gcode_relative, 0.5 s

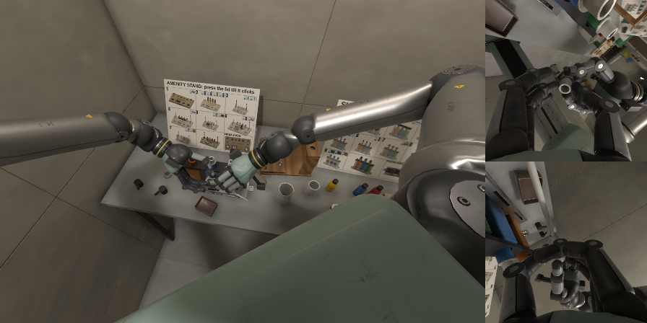R 412 -79 207, 14 82 -56, -78 43 44, 12, tips 0 -31 145, 23 -22 100, 0 -1 138, -23 4 144. L 442 -63 213, -61 -55 -56, 13 -77 62, 18, tips 0 17 145, 23 -30 147, 0 -19 147, -23 -30 146. Base. Head -26 55. Camera 121 -33 742, 51 -25 -82, -43 -90 0

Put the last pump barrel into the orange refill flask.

T1 G91 G1 X0.0 Y0.0 Z0.0 A0.0 B0.0 C0.0 S24.5
T1 M100 (thumb) 0.0 -20.4 3.2
T1 M100 (index) 0.0 0.6 -1.3
T1 M100 (middle) 0.0 12.6 7.7
T2 G91 G1 X0.0 Y0.0 Z0.0 A0.0 B0.0 C0.0 S0.4
T2 M100 (thumb) 0.0 -3.2 0.0
T2 M100 (middle) 0.0 4.1 -0.3
